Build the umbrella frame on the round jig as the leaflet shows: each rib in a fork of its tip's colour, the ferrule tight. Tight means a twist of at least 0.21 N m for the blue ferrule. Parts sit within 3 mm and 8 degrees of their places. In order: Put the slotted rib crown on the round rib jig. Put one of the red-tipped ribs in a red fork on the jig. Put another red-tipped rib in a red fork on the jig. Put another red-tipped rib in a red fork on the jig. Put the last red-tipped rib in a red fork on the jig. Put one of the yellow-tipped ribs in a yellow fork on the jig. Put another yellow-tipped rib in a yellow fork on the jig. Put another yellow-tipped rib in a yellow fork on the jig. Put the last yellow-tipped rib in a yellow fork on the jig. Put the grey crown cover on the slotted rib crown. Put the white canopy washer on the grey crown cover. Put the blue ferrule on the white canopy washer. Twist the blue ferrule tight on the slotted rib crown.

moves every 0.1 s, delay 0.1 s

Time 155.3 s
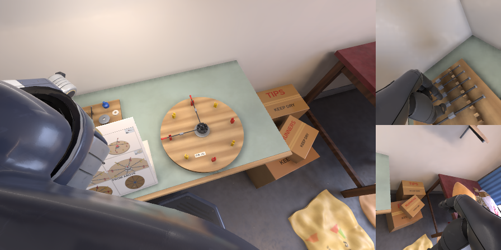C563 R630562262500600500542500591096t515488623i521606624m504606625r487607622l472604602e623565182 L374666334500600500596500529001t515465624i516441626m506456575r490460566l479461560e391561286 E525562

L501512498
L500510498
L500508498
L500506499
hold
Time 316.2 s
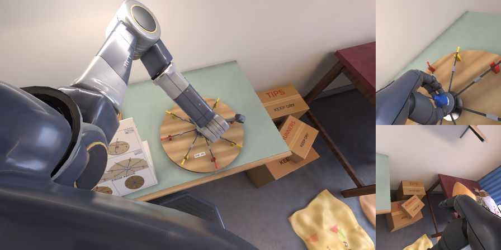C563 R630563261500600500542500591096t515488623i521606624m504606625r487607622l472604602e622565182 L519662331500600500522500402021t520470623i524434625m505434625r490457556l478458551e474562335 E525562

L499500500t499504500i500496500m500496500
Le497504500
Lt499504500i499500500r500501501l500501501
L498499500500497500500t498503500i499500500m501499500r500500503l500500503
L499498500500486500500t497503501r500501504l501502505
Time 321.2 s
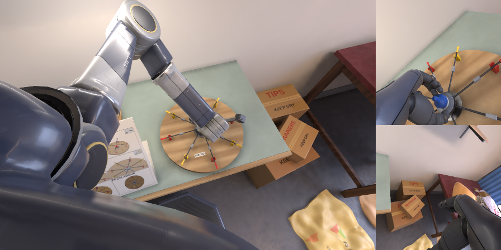C563 R630562261500600500542500591096t515488623i521606624m504606625r487607622l472604602e622565182 L519662331500600500522500402036t515479624i523428626m506427625r490459562l478460557e474563335 E525562

Lr500500502l501500501
L499499500500497500500r500500502
L499498500500484500500r500500502
L499497500500469499500l500501501e504517497
L500498500500457499500
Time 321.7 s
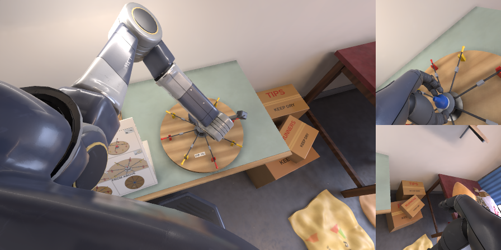C563 R630562261500600500542500591096t515488623i521606624m504606625r487607622l472604602e622565182 L519662331501600500545500411036t515479624i523428626m506427625r490459566l479461559e475566335 E525562

L499500500500451500500
L499500499500455501500
L499500499500465500500
L499500500500481500500
hold
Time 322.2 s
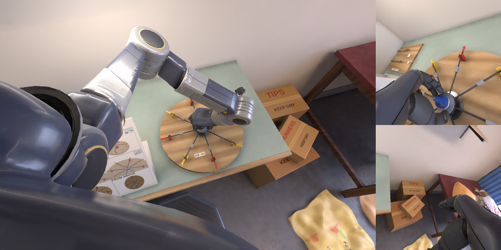C563 R630563261500600500542500591096t515488623i521606624m504606625r487607622l472604602e622565182 L519662331500600500591500459036t515479624i523428626m506427625r490459566l478461560e478574332 E525562

hold
hold
L499499500t500496500i500506499m500504500
Lt500489500m500511500
Li500506500
Lt500497500i500504500m500504500
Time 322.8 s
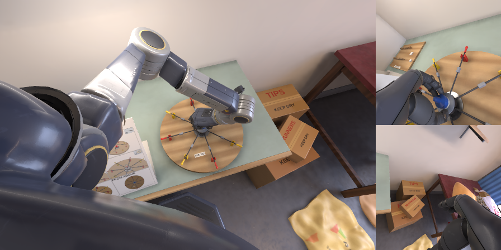C563 R630562261500600500542500591096t515488623i521606624m504606625r487607622l472604602e622565182 L519662331500600500592500460024t515473624i523433625m506434625r490459566l478461560e478575332 E525562

Lt500502500i500504500m500499500
Lt501493498i500502499m500505498
Lt502479494i499507498m500510496r500500497l501499498
Lt502475492i499509497m499512495
L499500499500502500500t502478493r500500497l501500497
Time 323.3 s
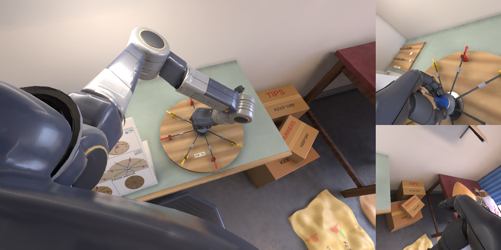C563 R630562261500600500542500591096t515488623i521606624m504606625r487607622l472604602e622565182 L519661331500600500592500460021t515471624i524435625m506435625r490459565l479461559e478575332 E525562

L498501499500508500500i498510497m499512496r500500497l501500497
L498502500500515499500
L499501500500519499500r500500497l500500498e496496502
L499501500500521500500t501477492i499511497r500500497l500500498
L499501500500522500500t500474490i499513496m501512495l500500498
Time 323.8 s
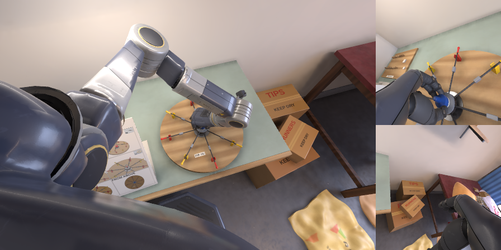C563 R630562261500600500542500591096t515488623i521606624m504606625r487607622l472604602e622565182 L519662331500600500580500440019t517470624i523435625m505437625r490460560l479461555e477572333 E525562

L499501500500523500500t499471488i499514495m501513494r500499497l500499498
L499500500500523500500t498470488i498515495l500499498
L499500500500522499500t496471488
L500500500500522499500t494472488m500512495r499499499l500499499
L500500500501522500500t491473488l500499499
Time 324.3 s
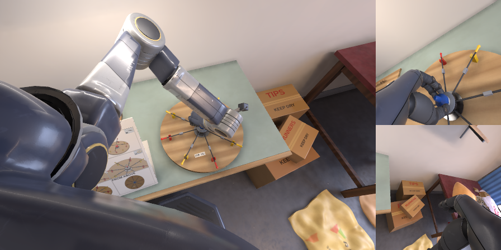C563 R630563262500600500542500591096t515488623i521606624m504606625r487607622l472604602e622565182 L519662331500600500553500415017t523469624i523435625m506438624r490459557l479460552e475568334 E525562

L500500500501521500500t489474489i498514495m500511496r500499499
L500500500500518499500
L501500500500511499500t487475490m500510496r500499499
L501500500
Lt492476490m500508496
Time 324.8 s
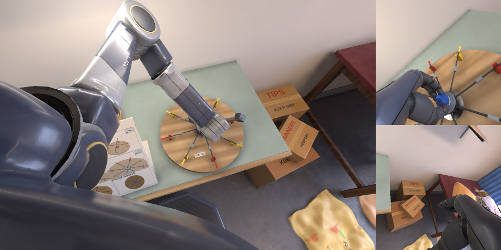C563 R630562262500600500542500591096t515488623i521606624m504606625r487607622l472604602e623565182 L518662331500600500524500403017t519468624i523433625m505439624r490458556l478459551e474563336 E525562

Lt495478491i499515495m501507497
Lt495479492
Lt497485495i500510497m500505498
Lt499495499i500503500m499501500
Lt500501500i499499500m499499500
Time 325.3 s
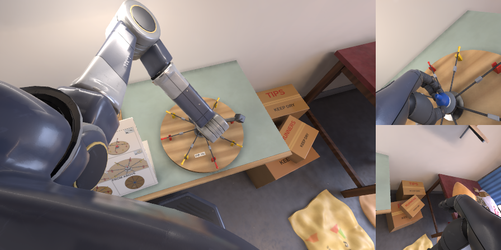C563 R630562261500600500542500591096t515488623i521606624m504606625r487607622l472604602e623565182 L519662331500600501523501403017t515468624i523433625m506440624r490457556l478459551e474563335 E525562

Lt500502500i499498500m500497500
Lt500503500i499497500m500496500
Lt500504500i500496500m500494500r500500501
Lt500507500i501494500m501491501r500501502l501502503
Li501497500r500502506l501502505
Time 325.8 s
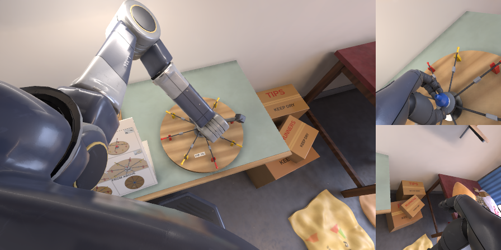C563 R630563261500600500542500591096t515488623i521606624m504606625r487607622l472604602e622565182 L519662331500600500522500403027t515473624i522429625m505434624r490457556l478459551e474563335 E525562

Li501500500r500501504l500501504
Lr500501506l500501502
Lr500501505l500500502
hold
hold
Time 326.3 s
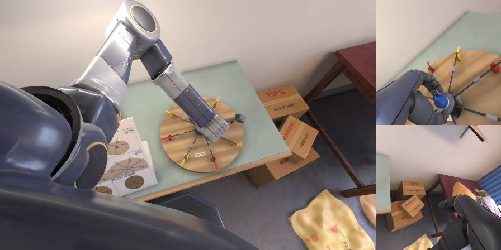C563 R630562261500600500542500591096t515488623i521606624m504606625r487607622l472604602e622565182 L519662331500600500522500403035t515478624i523427625m506428625r490460564l478461556e474563335 E525562

Lr500500501l500500502
L499496500t500505500i500496500m500496500
L499483500e493491502
L499470500500498500500l501500501
L499466499500487500500
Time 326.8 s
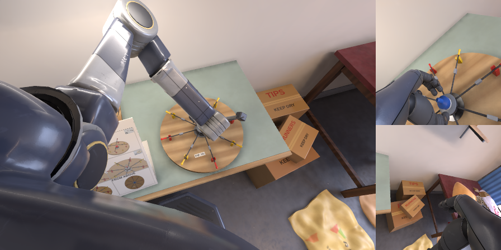C563 R630563261500600500542500591096t515488623i521606624m504606625r487607622l472604602e622565182 L519658331500600500523500403043t515482624i523424625m506425625r490460566l478461559e472561336 E525562

L499468497500476500500
L501472494500470500500
L502477491500468500500
L503483486499467500500
L504488481499467500500e523498495
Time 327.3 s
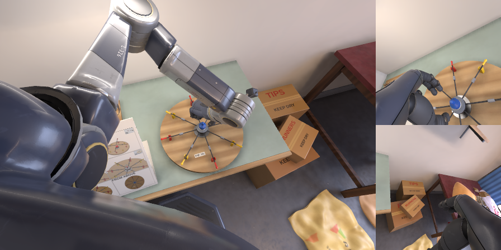C563 R630563261500600500542500591096t515488623i521606624m504606625r487607622l472604602e622565182 L520642328501600501566500425044t515483624i523424625m506424625r490460566l479461559e474557336 E525562

L505494477500467500500e530490493
L507497473500469500500e530490492
L510499464500478500500e530496490
L512500457500487500500
L511500457499494500500
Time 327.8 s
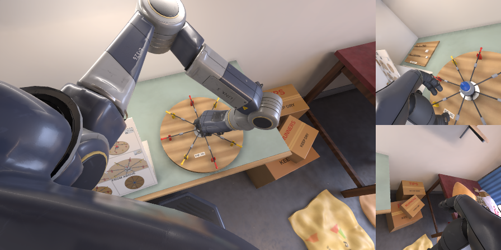C563 R630563261500600500542500591096t515488623i521606624m504606625r487607622l472604602e622565182 L525640310500600501595500469044t515483624i523424625m506424625r490460566l479461559e491556330 E525562

L510500464
L505500479
hold
hold
L498500500
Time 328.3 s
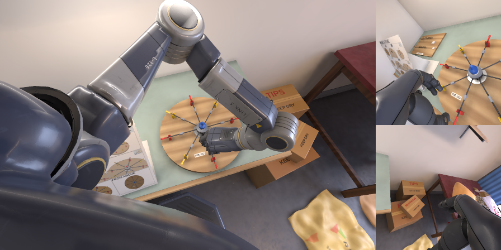C563 R630563262500600500542500591096t515488623i521606624m504606625r487607622l472604602e622565182 L528640300500600500595500470044t515483624i523424625m506424625r490460566l479461559e497558328 E525562

hold
hold
hold
hold
hold
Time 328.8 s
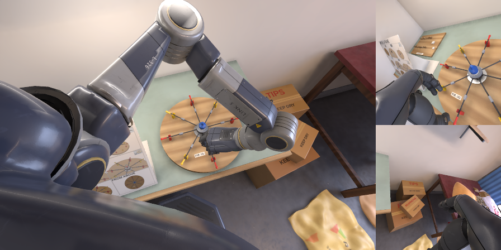C563 R630563261500600500542500591096t515488623i521606624m504606625r487607622l472604602e622565182 L528640300500600500595500470044t515483624i523424625m506424625r490460566l479461559e497558328 E525562

hold
hold
hold
hold
hold
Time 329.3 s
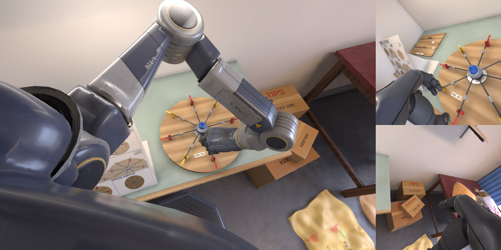C563 R630563261500600500542500591096t515488623i521606624m504606625r487607622l472604602e622565182 L528640300500600500595500470044t515483624i523424625m506424625r490460566l479461559e497558328 E525562

hold
hold
hold
hold
hold
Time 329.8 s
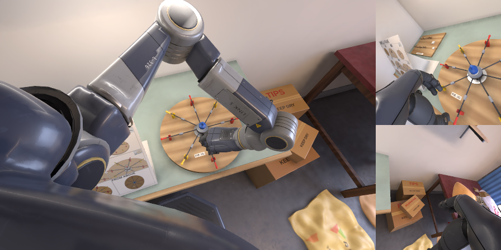C563 R630563261500600500542500591096t515488623i521606624m504606625r487607622l472604602e622565182 L528640300500600500595500470044t515483624i523424625m506424625r490460566l479461559e497558328 E525562

done
